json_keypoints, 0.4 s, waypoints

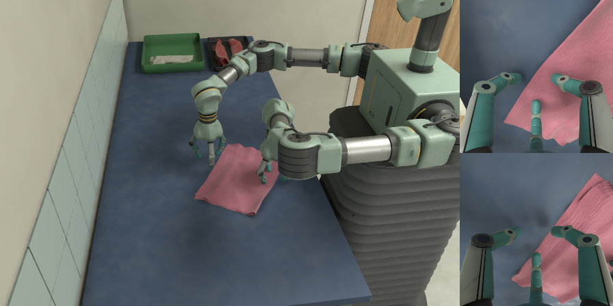R 593 -152 33, 0 0 -100, -90 43 0, 56, tips 0 -36 147, 31 18 146, -31 18 147. L 396 -48 15, 1 -1 -100, 83 56 0, 56, tips 0 36 147, 31 -18 147, -31 -18 146. Base. Camera 660 934 874, -10 -79 -61, -99 13 0
{"right": {"points": [593.0, -152.1, 152.8, 626.8, -168.3, 32.7, 558.3, -135.4, 33.0], "thumb": [0.0, -35.9, 146.6], "index": [31.3, 17.9, 146.4], "middle": [-31.2, 17.8, 146.7]}, "left": {"points": [395.1, -47.0, 135.1, 427.4, -26.4, 15.2, 364.5, -68.9, 15.0], "thumb": [0.0, 36.3, 146.5], "index": [30.7, -17.8, 146.5], "middle": [-31.3, -18.1, 146.3]}, "base": [0.0, 0.0, 0.000]}

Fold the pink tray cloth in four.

{"right": {"points": [591.8, -151.7, 146.9, 625.7, -168.0, 26.8, 557.0, -135.0, 27.1], "thumb": [0.0, -35.9, 146.1], "index": [31.6, 17.7, 146.3], "middle": [-31.4, 17.8, 146.6]}, "left": {"points": [394.4, -46.6, 134.0, 426.6, -25.3, 14.1, 363.2, -68.3, 13.9], "thumb": [0.0, 35.3, 146.5], "index": [31.8, -18.2, 146.6], "middle": [-31.2, -18.9, 146.4]}, "base": [-0.1, -0.2, 0.000]}
